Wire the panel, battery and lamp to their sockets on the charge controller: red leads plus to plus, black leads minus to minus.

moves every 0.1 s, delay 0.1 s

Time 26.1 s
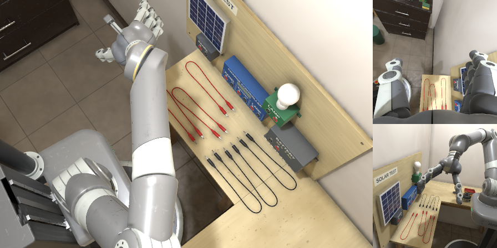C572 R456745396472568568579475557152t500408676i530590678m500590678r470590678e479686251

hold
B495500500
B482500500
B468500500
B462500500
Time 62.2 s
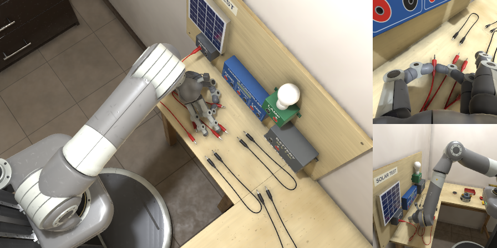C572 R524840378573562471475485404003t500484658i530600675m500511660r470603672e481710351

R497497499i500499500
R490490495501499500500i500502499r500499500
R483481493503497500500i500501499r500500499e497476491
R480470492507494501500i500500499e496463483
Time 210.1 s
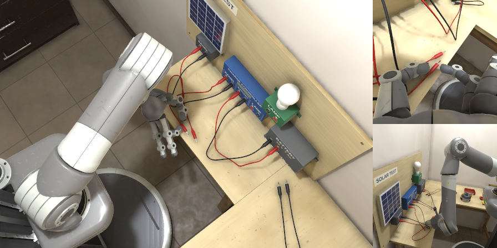C572 R493839361571562466469485406022t500476658i530624657m500521660r470625657e474706355

R500502500500502500500e503505499
R501504500499503500500
R502505499499504500500
R501505499500503500500
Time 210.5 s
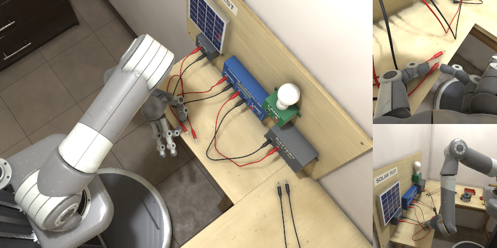C572 R493840360570562464466484407022t500476658i530624657m500521660r470625657e475708355

R501506499
R501506498
R501505498
R501505498
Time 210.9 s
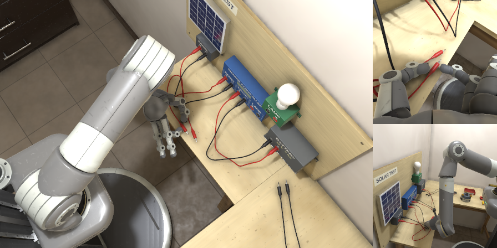C572 R494842360569562462463484408022t500476658i530624657m500521660r470625657e475710356

R502505498
R502505499
R501504499
R500503499
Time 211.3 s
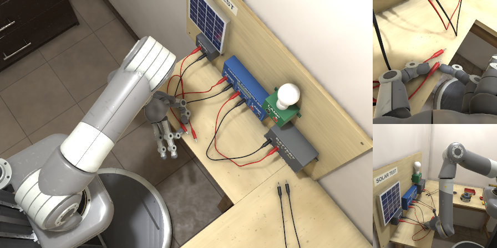C572 R495845359569562462463484408022t500476658i530624657m500521660r470625657e476712356

hold
hold
R500502499499501501500t500501500m500499500
R499503498499505501500t500505500m500495500
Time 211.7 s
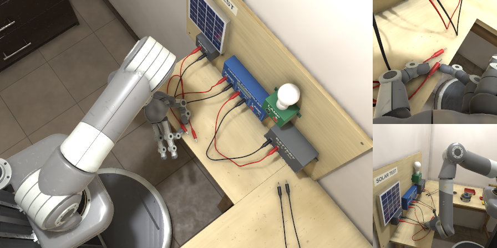C572 R495845359569562463463485408022t500476658i530624657m500521660r470625657e476712357

R499504498499511501500
R500504498499514500500m500495500e503508501
R501503497498514500500t500504500m500495500e505510500
R501503496498514501500t500504500m500495500
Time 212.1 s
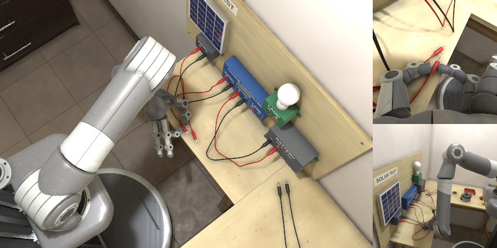C572 R494845360564562455452486413014t500480658i530624657m500517660r470625657e476713357

R501503497498513501500m500495500
R501503497498508501500t500504500m500495500
Rt500504500m500499499
Rt500503498i500499501m500493496
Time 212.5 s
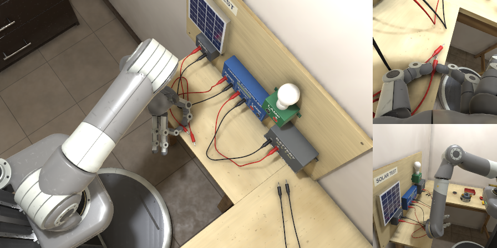C572 R494845359555562445439485422006t500483658i530624657m500512661r470625657e477715357

R501502497t500511493i500496504m500480487r500496503
R501499497t500518489i500493506m500471479r500493506
R501495497t500520487i500491507m500469476r500493506
R501491498499501500500t500521486i500491507m500468476r500492506
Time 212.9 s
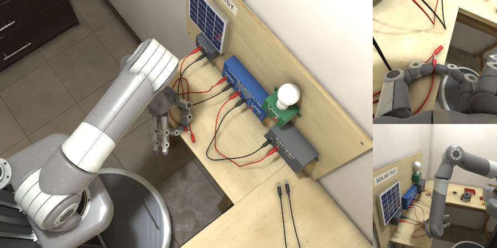C572 R494845359555562444438485423004t500484658i530620661m500510660r470621660e477714356

R500489500t500519488i500493505m500471480r500492506
R499489500t500516490i500494504m500476484r500492506
R500491500t500513492i500495503m500480487r500492505
R500495500t500512493i500499500m500482489r500492505
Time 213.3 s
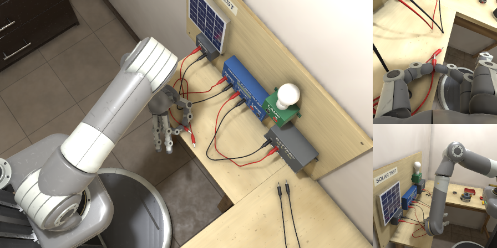C572 R494841358554562443438484423003t500484659i530606671m500510661r470612668e477711355

Ri500503498r500495503
Ri500506496r500495503
hold
R502499498
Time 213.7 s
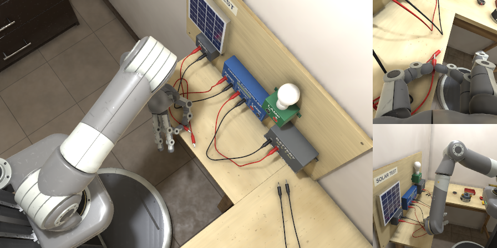C572 R494839358554562443438484423003t500484659i530602674m500510661r470604673e476710355

R509496490501499500500e509493489
R517491480503498500500e514484479
R523484470504496501500e517471468
R527477466506494503500e519463456
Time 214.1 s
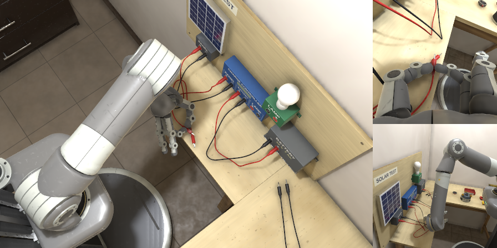C572 R498838354555563445439486422003t500484659i530602674m500510661r470601674e479706351

R526474471508492506500e519457444
R522474478509490509500t500513492i500506496m500480487r500500499e515457437
R517477486509488510500t500515491m500477485
R513481492510488510500t500517489m500474482r500499500
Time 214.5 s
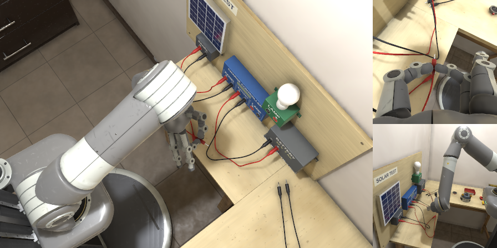C572 R508829343556571457448490415003t500484659i530602674m500510661r470601674e487689327

R511485496510488511500t500519487m500472479r500496502
R510486498510488511500t500521486m500469476r500495502
R510487499510487510500t500523484m500467473
R509487499510487510500r500497501e494484447
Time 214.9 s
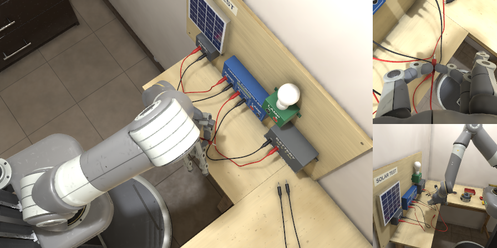C572 R514820340548586482468498405003t500484659i530603674m500510661r470597675e486676303

R509488499511487509500
R511489498511487509500
R510489498512487508500
R510488498513488507500
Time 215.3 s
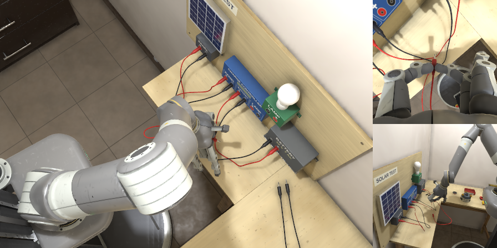C572 R517815340539592501485508401003t500484659i530603674m500510662r470595676e482669281

R510489497513488506500e490499459
R511490497513489505500e495507456
R510491498514490503500e498513453
R509492499515491502500e500519451
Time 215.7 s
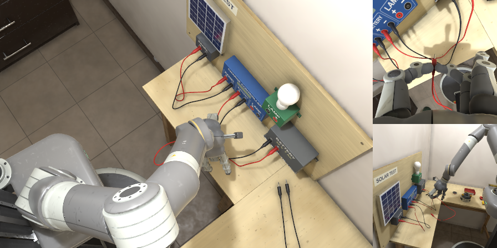C572 R521810339527593527504527404003t500484659i530603673m500510662r470595676e478669264

R508492500516492500500e500527446
R508493501517494499500e501539439
R507494501518495498500e499545440
R506496502519497496500e497546447
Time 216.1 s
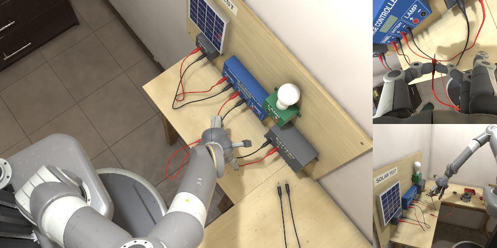C572 R524806339522584550515548414003t500484659i530603673m500510662r470595676e477680241

R505498505519498495500e498540461
R504499506519499496500e500529477
R505501507519500495500e503528484
R505504508519501495500
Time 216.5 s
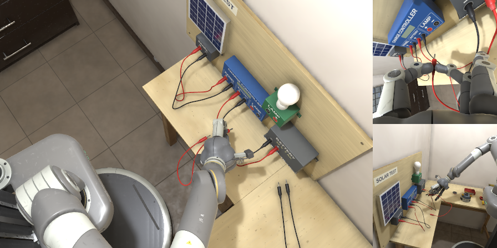C572 R527804341525564572522569431003t500484659i530603673m500510662r470595676e476696224

R508508510518502495500e510547485
R511514516518501495500e518548495
R516520522516500496500t500522485m500467475e525550507
R523524526512498497500m500467474e528548516
